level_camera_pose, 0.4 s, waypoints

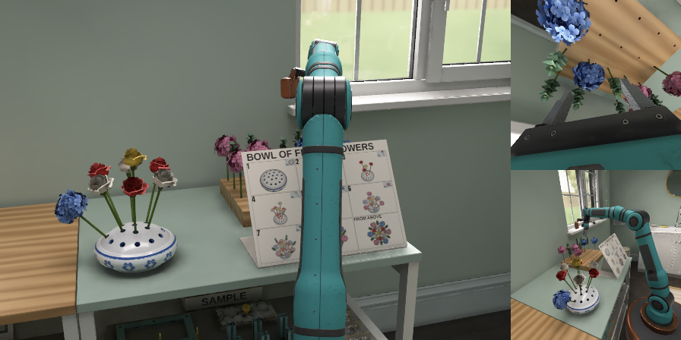R 171 403 1773, -16 98 11, -56 0 -83, 88. Base. Camera 1423, 0 30 95, 100 1 0
R543601693484598511444500417088 B500500500

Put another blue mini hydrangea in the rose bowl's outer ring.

R546606697484598511444500417088
